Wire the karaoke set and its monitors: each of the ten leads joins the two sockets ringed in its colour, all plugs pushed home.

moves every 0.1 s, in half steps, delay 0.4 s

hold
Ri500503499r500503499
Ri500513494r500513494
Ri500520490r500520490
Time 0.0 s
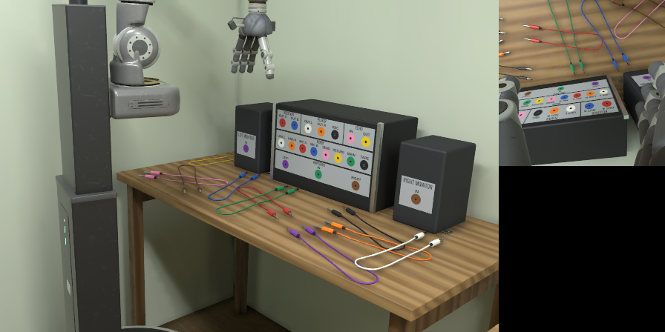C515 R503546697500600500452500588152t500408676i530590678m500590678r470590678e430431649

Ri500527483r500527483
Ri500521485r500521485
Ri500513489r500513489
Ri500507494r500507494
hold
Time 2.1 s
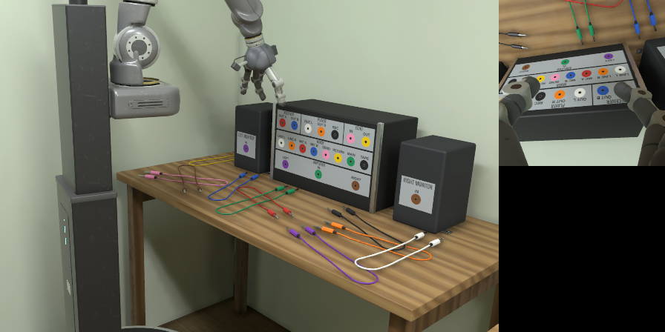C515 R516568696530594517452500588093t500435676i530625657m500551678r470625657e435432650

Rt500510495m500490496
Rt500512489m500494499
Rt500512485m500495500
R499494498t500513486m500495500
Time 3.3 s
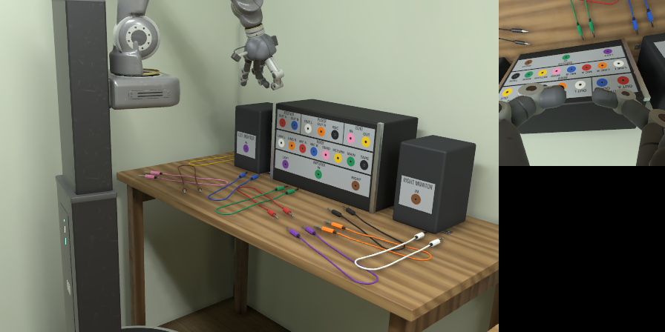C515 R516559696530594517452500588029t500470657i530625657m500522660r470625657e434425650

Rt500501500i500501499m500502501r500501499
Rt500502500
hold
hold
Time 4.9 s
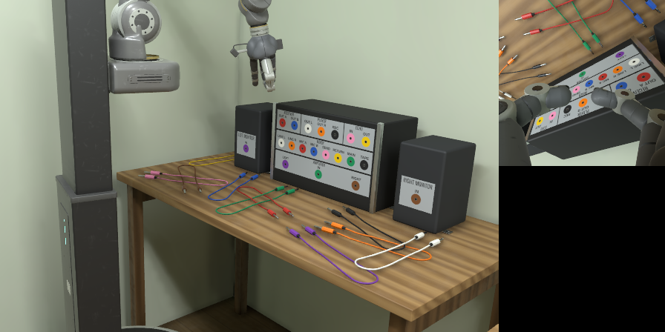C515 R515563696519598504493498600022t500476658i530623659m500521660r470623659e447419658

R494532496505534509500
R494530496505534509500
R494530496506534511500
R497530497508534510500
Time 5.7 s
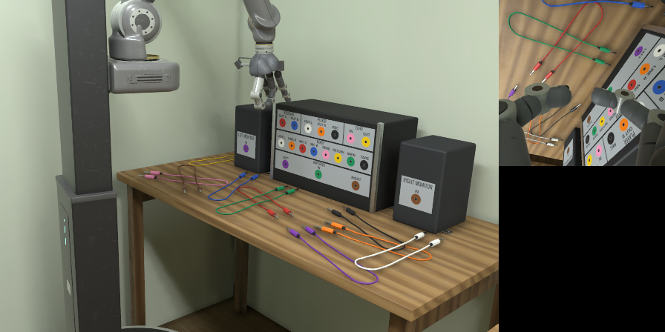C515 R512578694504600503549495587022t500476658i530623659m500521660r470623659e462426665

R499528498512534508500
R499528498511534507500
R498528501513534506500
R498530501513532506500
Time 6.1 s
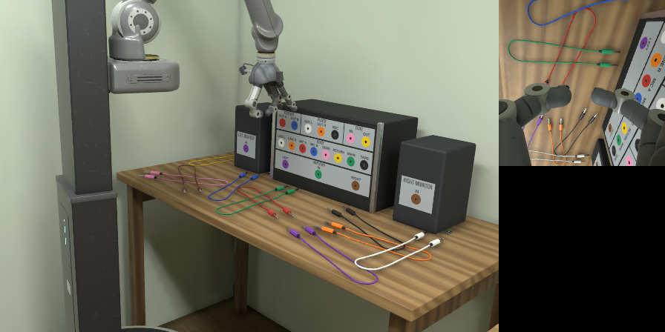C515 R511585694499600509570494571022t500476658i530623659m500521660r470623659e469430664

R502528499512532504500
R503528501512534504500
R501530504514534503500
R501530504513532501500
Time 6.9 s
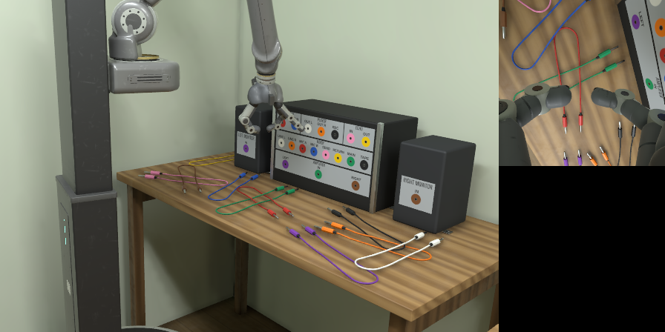C515 R512598695502596528597491524022t500476658i530623659m500521660r470623659e485440649

R502534506509534496500
R502534506509536496500
R503536507509536496500e539592415
R504538509509534495500e535598423
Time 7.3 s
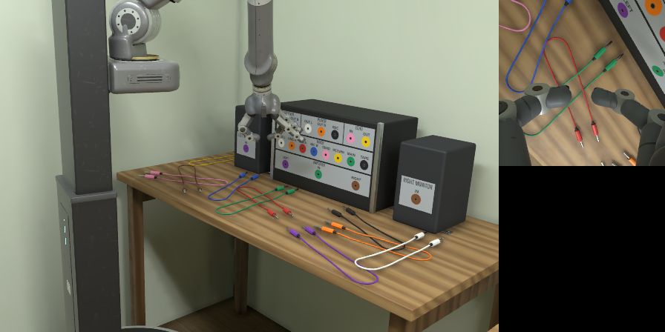C515 R512605696509594533600491500022t500476658i530623659m500521660r470623659e492447638

R503538507509534495500e530598437
R502536510509534495500e526598454
R502538510508534493500e523602464
R504540509507536491500e521604477
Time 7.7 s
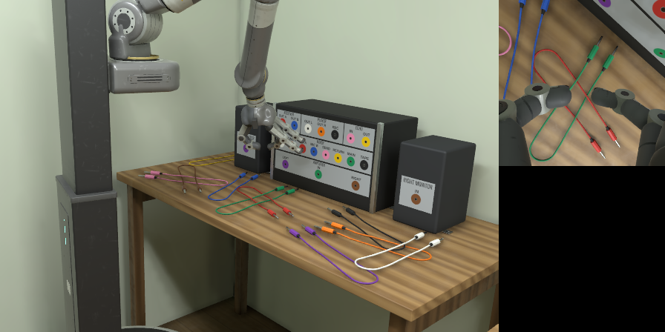C515 R513612697520591535596489473022t500476658i530623659m500521660r470623659e501464621

R504540509507536491500
R504542509507534491500
R504544509507534491500
R504542511505534490500
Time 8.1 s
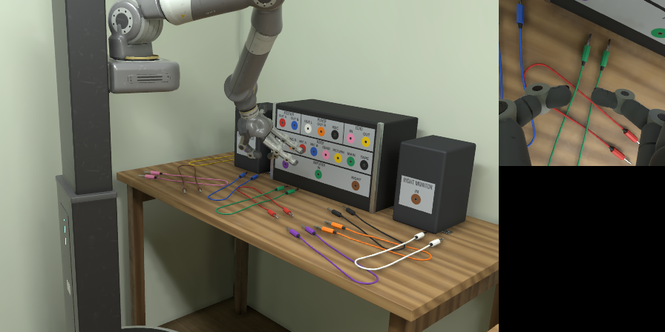C515 R515622700535588533582488444022t500476658i530623659m500521660r470623659e508491610

R504536509503530490500
R503528507504522492500e498572511
R501518504502512495500
R500506500
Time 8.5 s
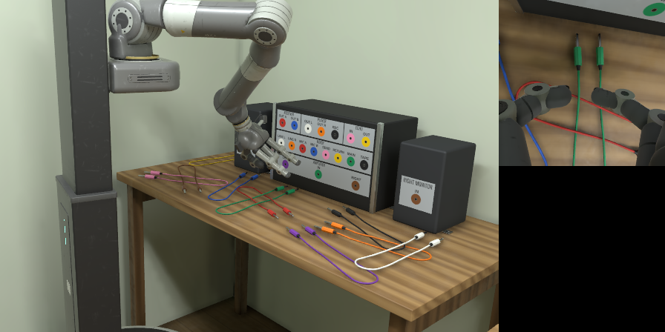C515 R516631701549583526563486424022t500476658i530623659m500521660r470623659e511513611

hold
hold
R512512508
R524528519
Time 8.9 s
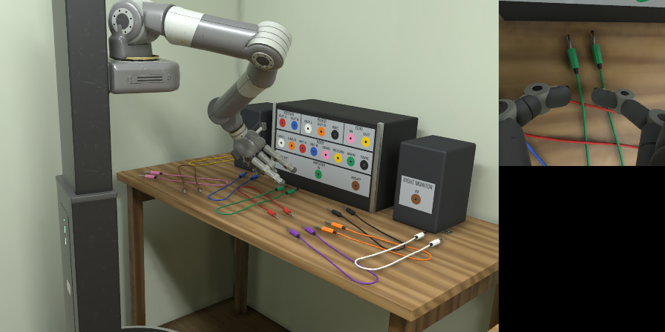C515 R516635702554581521554486417022t500476658i530623659m500521660r470623659e510523612

R534540528
R539544530
R531544525e501530525
R521540516e498530518
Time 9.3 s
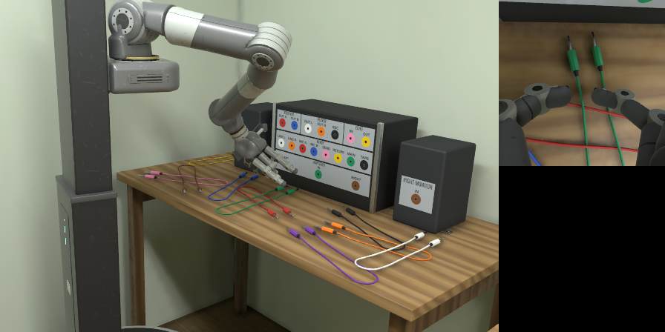C515 R518637704555581521554485417022t500476658i530623659m500521660r470623659e511524613

R510534509500498500500e498524511
R505526502
R500514500
hold
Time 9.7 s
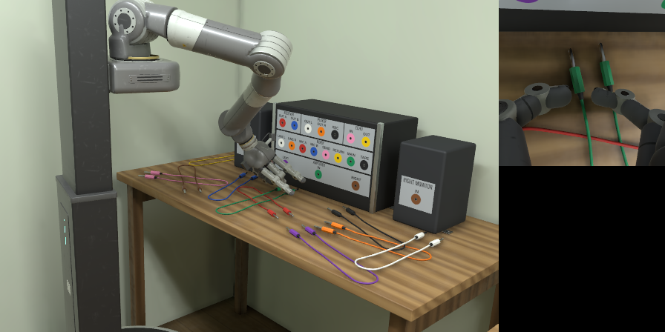C515 R526647710554581521554485417022t500476658i530623659m500521660r470623659e512529620

hold
Rt500504501m500495500
hold
Rm500495500
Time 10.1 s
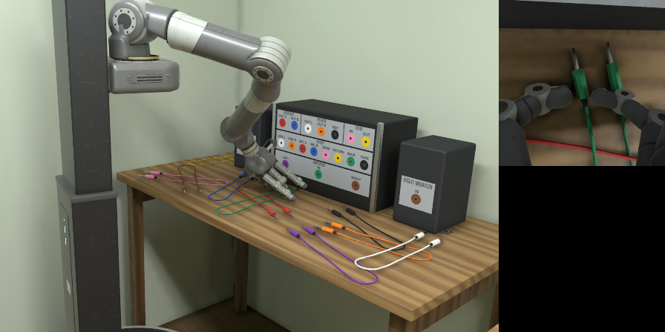C515 R527651711554581522555486418021t500477657i530623659m500521660r470623659e511533622

Rt500503501m500495500
Rt500503501m500495500
Rt500503501m500499500
R503504497t500505497i500500499m500489494r500500499
Rt500512492i500497503m500478485r500497503
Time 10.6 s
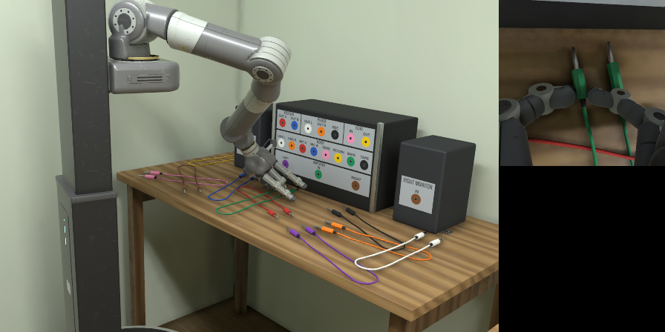C515 R526651711554581522555486418012t500481657i530623659m500516660r470623659e511533622

Rt500517488i500494505m500471479r500494505
Ri500493506r500493506
Rt500520488i500492506m500470479r500492506
Ri500493505r500493505
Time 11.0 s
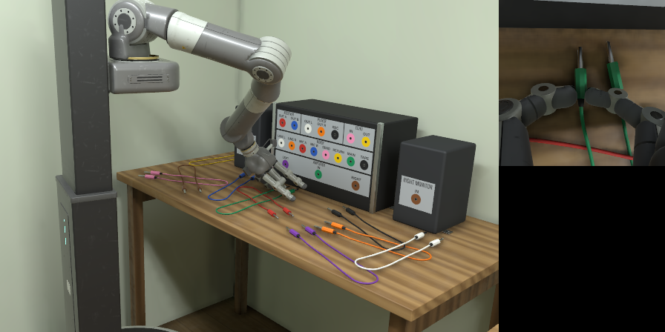C515 R526651711554581522555486418008t500482657i530621661m500513659r470621661e511533622

Ri500496503r500494504
hold
hold
R496482495
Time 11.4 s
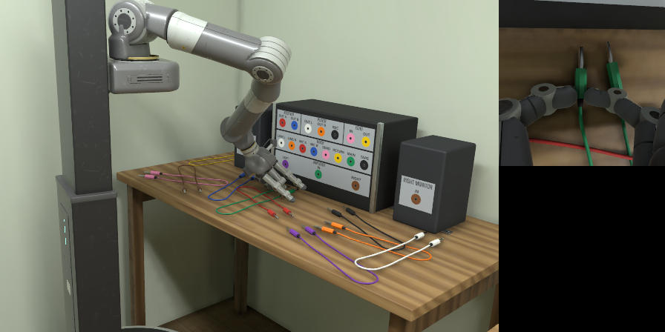C515 R527651710554581522555485418007t500482658i530611668m500513660r470614666e511533622

R494456489
R496426478504498500500t500518487i500499501m500471479e499442458
R501410463t500515490i500497502m500476484r500501499e495422442
R516414445504494500500t500512492i500496502m500480488r500499500e485406427
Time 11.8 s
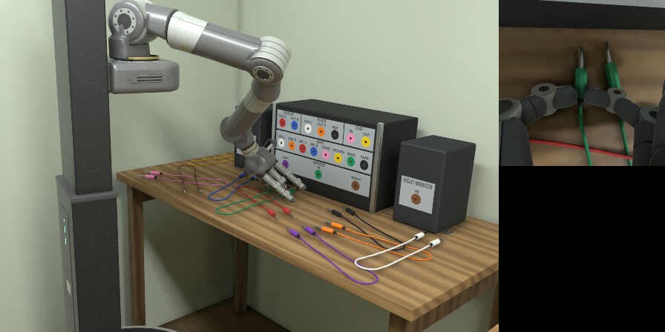C515 R527651710555581521555484418007t500483658i530609670m500513660r470609669e511533622

R530426433506492500500i500498501r500502499
R547440425509490501500t500514491m500478486r500506496
R555452419509490501500t500516489i500498501m500475483e450418412
R561458417508492504500t500518488m500472481e445424422
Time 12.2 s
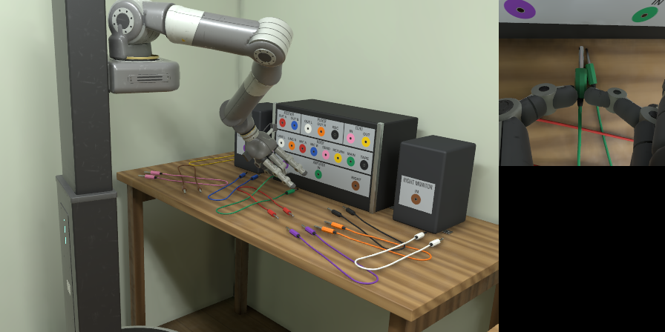C515 R526634704554581524556486418007t500483658i530607671m500513660r470602674e511521614

R562458419508494504500e448424441
R566456424506496504500i500498501e456420463
R568456430505498507500t500515490i500497502m500476484r500505497
R579462438503500507500t500512492i500495502m500481488r500503498
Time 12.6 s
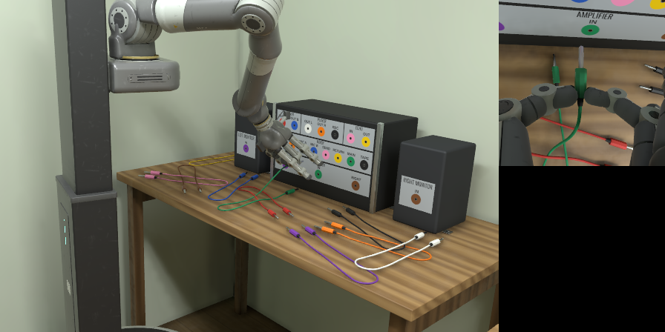C515 R537621687552579532562491422007t500483658i530604673m500513660r470602674e503500595

R586470451503500507500t500509494i500497501m500485492r500504498
R583486475i500499500r500504497
R570504493499500503500i500498501r500505497
R546524504t500510493m500484490r500502498
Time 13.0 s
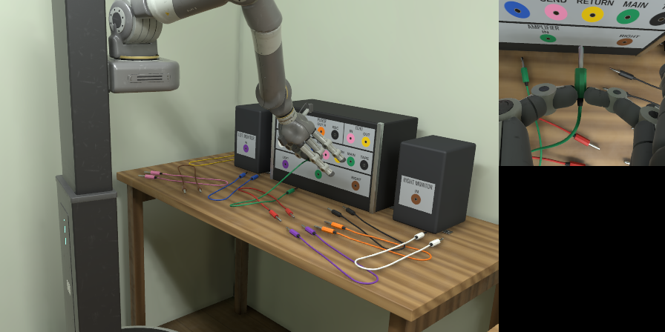C515 R552612671548580537564497423007t500482658i530601674m500513660r470602674e493483587

R526536505t500512492m500481488r500499500
R509528501t500514491i500499500m500478485r500499500
Rt500516489m500475482r500496502
Ri500499500m500475483r500494503
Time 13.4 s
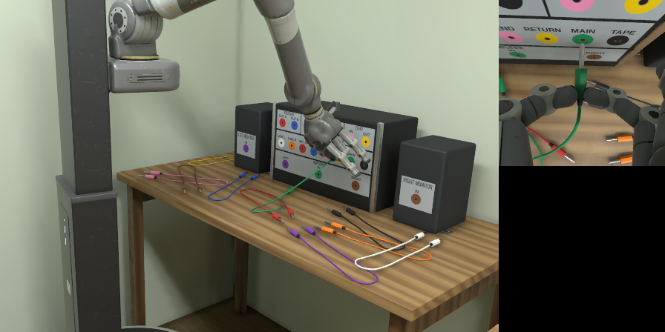C515 R570611666544581537564500423007t500482658i530597676m500513661r470606671e497477596

Rt500512492i500496502m500480487r500492504
Rt500509494i500495502m500485491r500493503
Ri500497501r500495502
R499504503497500503500i500500499r500496501
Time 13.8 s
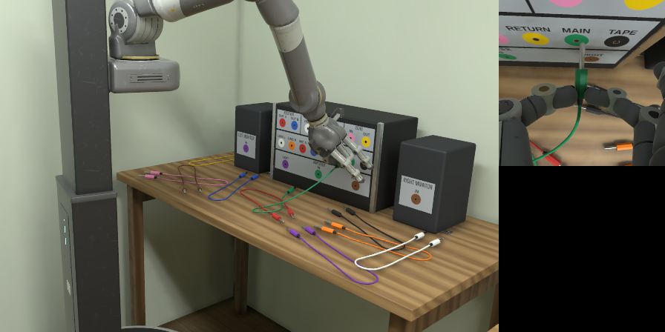C515 R571615666545581537564500423007t500483658i530596676m500513661r470603673e499481596

R499506503495498508500
R500506504490498512500t500510493i500503499m500484490r500499500
R500506504487498516500r500501500
R500506506485498516500t500513491m500479486
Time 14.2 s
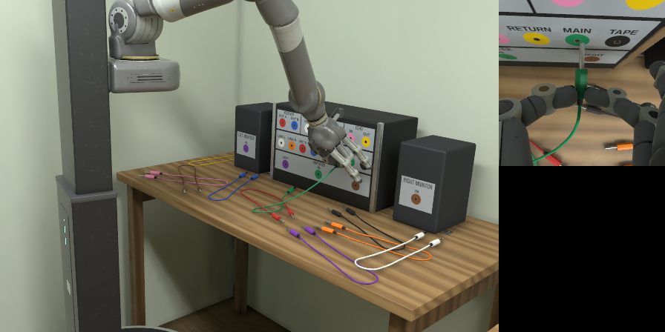C515 R571615666544582536564500423007t500482658i530591678m500513661r470594676e499480598

R502504506488498513500t500515490m500476484r500501500
R501500504492500507500t500517488m500473481
R499498498495500504500
R499498498t500514491i500496501m500478486r500496502
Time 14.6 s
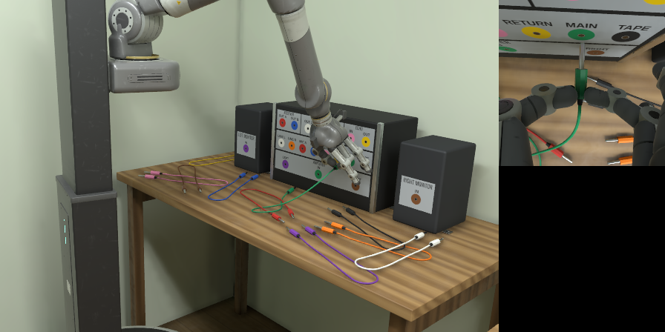C515 R570617667534589530565500424007t500483658i530595676m500513661r470594676e504471618

Rt500510493i500495502m500483489r500494502
Rt500509494i500497501m500485491r500497501
Ri500501500r500501499
R501502502
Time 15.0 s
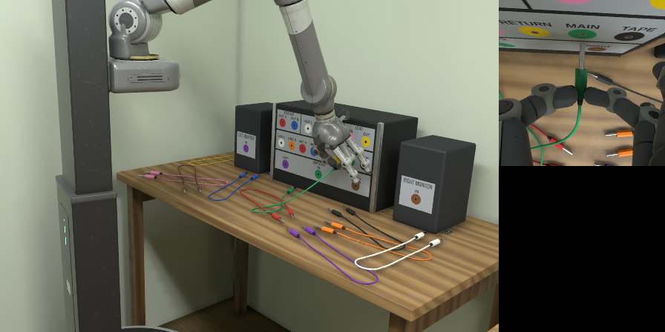C515 R570617667531591527566500425007t500483658i530594676m500513661r470594676e505468627

R505502507501500497500i500503499r500503499
R510502509503500497500
R512500508
R509498507
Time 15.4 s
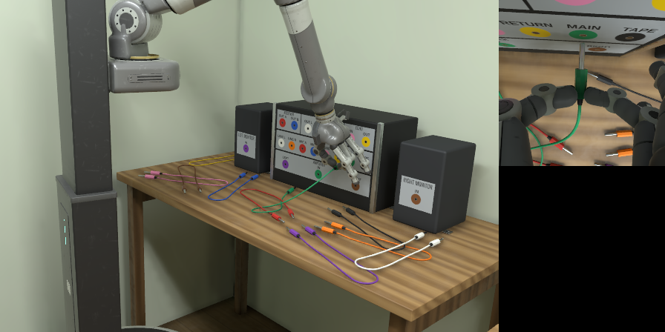C515 R570617668531591527566500425007t500482658i530592677m500513661r470592677e505468628

hold
hold
R498500501t500511493i500501499m500482489r500501500
Rt500513491m500479486
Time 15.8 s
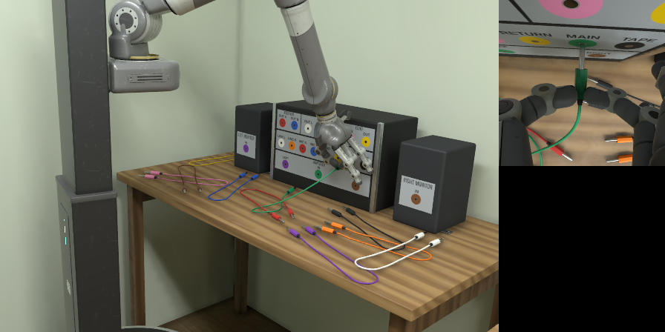C515 R573618670532591528566500425007t500482658i530593677m500513661r470594677e506470627

Rt500511493m500482489r500499500
Rt500514490m500478485r500499500
R501492502t500516489m500475482
R501486502t500518488m500472480r500501499
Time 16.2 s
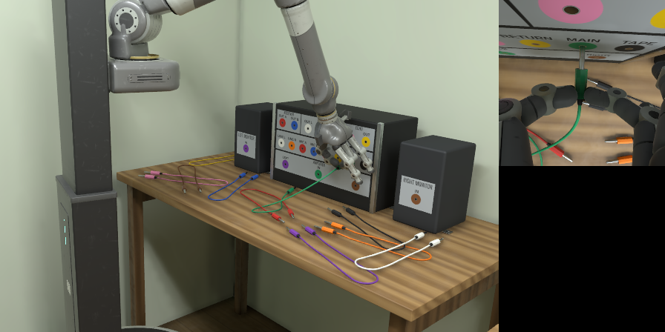C515 R573618670532591528566500425007t500482658i530594677m500513661r470594677e506470627

R499486503504498494500t500520486m500470477
R501490502509498490500t500518487m500472480
R500496500512500487500t500516489i500499501m500475483r500500501
R500500500515500482500t500514490i500497501m500479486r500498501
R500500500518500480500t500512491i500498501m500481488e471578366
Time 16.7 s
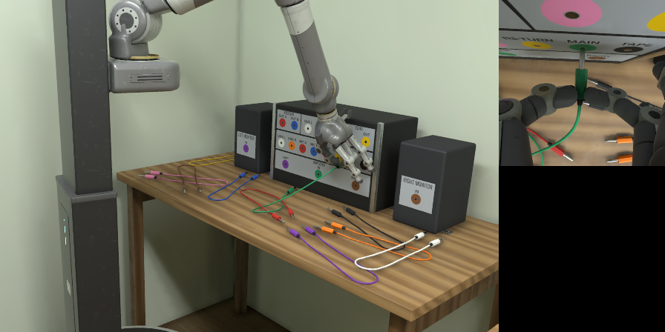C515 R573616670532591528566500425007t500483658i530594676m500513661r470594677e505468628

R499500498521500477500t500514490m500478485r500499500e459596364
R500500500524500474500t500517488i500502500m500474482r500501500e447614364
R503500501522500474500t500519487m500471479r500502499
R506502504518500480500t500520485m500470477
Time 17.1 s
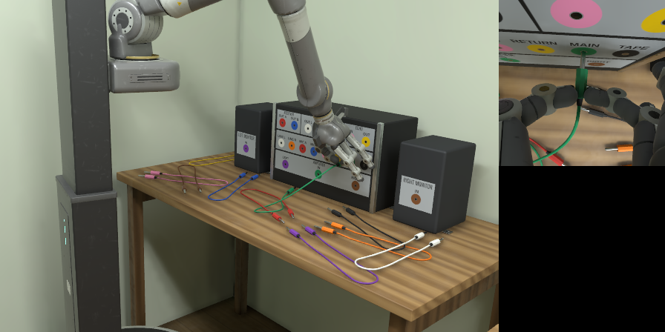C515 R573615670540585535566499425007t500483658i530593677m500513661r470594677e503476608

R506502504510500488500
Rt500520486
R501502504502500499500
hold
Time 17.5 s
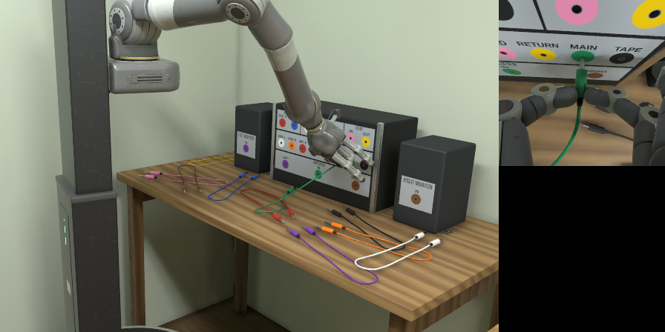C515 R573615671555568548566500425007t500483658i530594677m500513661r470593677e491502578

Rt500517488m500473481
Rt500508495m500488493
Rt500499500m500500501
Rt500498500m500502500
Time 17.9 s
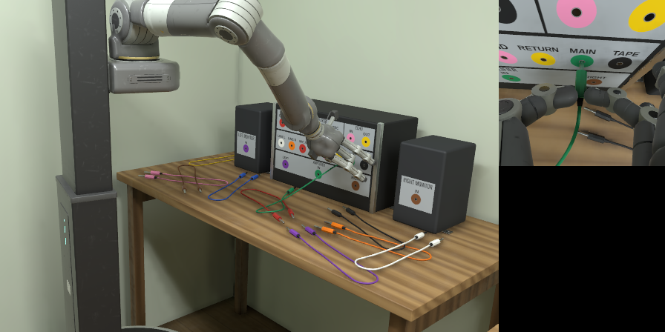C515 R574615671558565550566499425007t500483658i530594677m500513661r470594676e489506576

Rt500497500m500503500
Rt500497500
R497500499t500499500i500509496m500503500r500509496
R488496492t500501500i500517491m500501500r500516491
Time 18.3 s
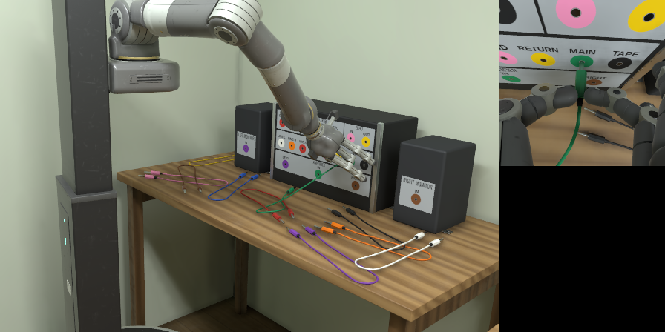C515 R574615671558564550566500425007t500482658i530594677m500513661r470594676e489506576

R481492484i500517490m500501499r500517491
R477502479i500513491m500500499r500516490
R478518482t500501500i500511492r500513491
R488518490i500511491r500511491
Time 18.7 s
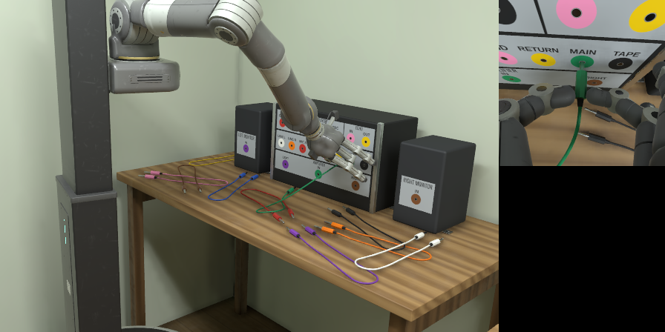C515 R574615671558565550566500425013t500480658i530597676m500516661r470596675e489506576

R495506498i500508493
Ri500504496r500504496
Ri500505496r500502498
Rt500502500m500498500
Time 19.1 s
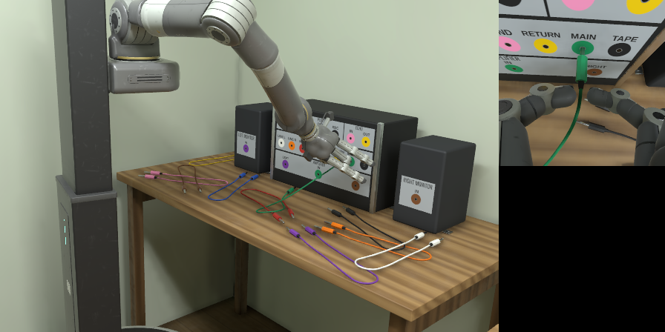C515 R570616667558565550566500425012t500481658i530616665m500516660r470617663e485507572

Rt500505500m500495500
R500502500
Rt500504500m500495500
Rt500504500m500495500
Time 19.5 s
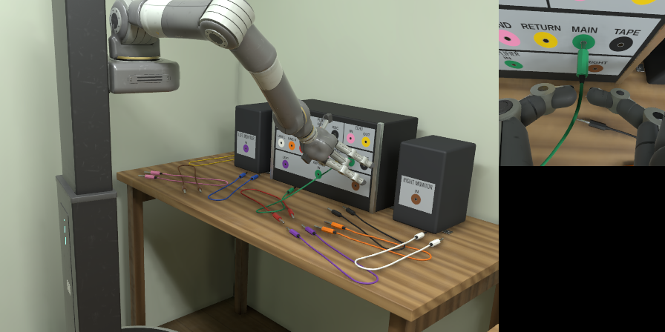C515 R569617667558565550566500425011t500481658i530621661m500516660r470624657e485508572

Rt500504500m500495500
Rt500504500m500495500
Rt500505499m500494499
Rt500503498i500499501m500495497
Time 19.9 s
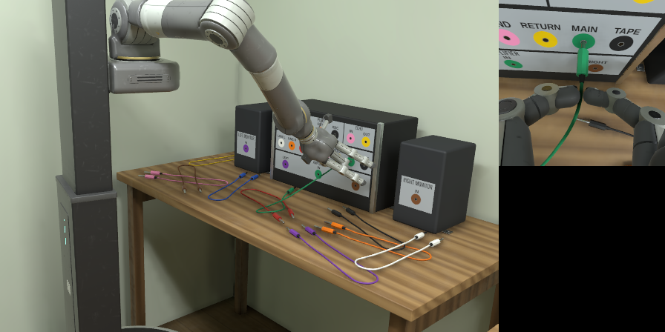C515 R569617667558565550566500425002t500486658i530625657m500511660r470624657e485508572

Rt500511492i500496503m500482488r500497503
Rt500518487i500493506m500472479r500495505
Rt500521485i500493506m500468474r500492506
Ri500492506r500492506
R504498505i500492506r500492506
R512498510i500492506r500492505
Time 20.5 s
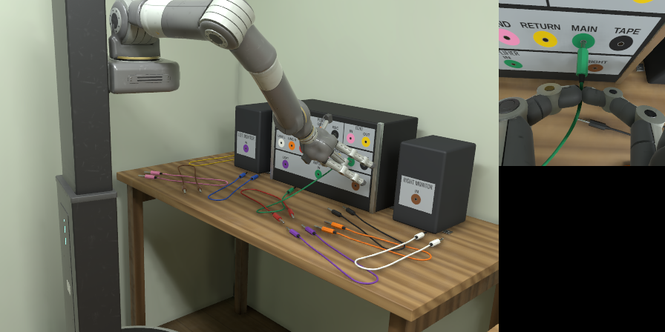C515 R569617667558565550566500425000t500488659i530623658m500508661r470624657e485508572

R518498515i500492505r500492505
R520498520i500492505r500492505
R524498525r500492505
R526500524i500494503r500492505
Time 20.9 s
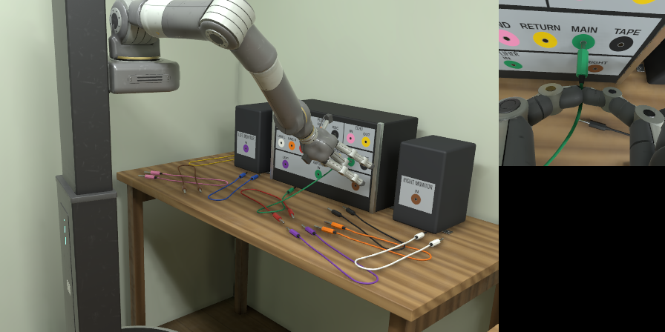C515 R569617667558565550566500425000t500490658i530614666m500508660r470614665e485508572

R520500518r500491504
R519498516i500495502m500469477r500493503
Ri500495502r500495502
R519498516i500495502
